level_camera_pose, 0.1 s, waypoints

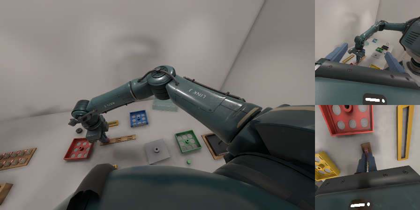R -264 498 262, 0 100 0, -20 0 98, 6. L -422 203 40, 72 7 69, 69 7 -72, 110. Base. Head -25 45. Camera 534, 0 71 71, 100 0 0
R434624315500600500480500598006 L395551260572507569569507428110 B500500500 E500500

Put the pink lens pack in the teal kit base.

R439614318500600500479500598004 E502500
